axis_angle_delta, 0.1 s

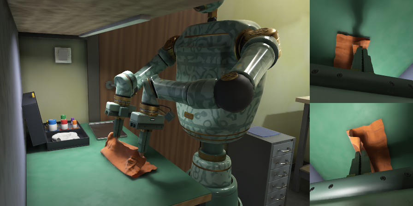R 428 -100 94, 19 2 -98, -98 5 -19, 2. L 411 89 95, 19 2 -98, 97 14 19, 2. Base. Camera 764 761 404, -50 -85 -19, -86 50 3

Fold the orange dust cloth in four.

right position: -2.4 -0.3 -3.3; rotation: 0.07 -1.00 0.00 4.6; gripper: 0.0
left position: -2.5 -0.2 -3.3; rotation: 0.07 -1.00 0.00 4.6; gripper: 0.0
base: 0.0 0.0 0.0
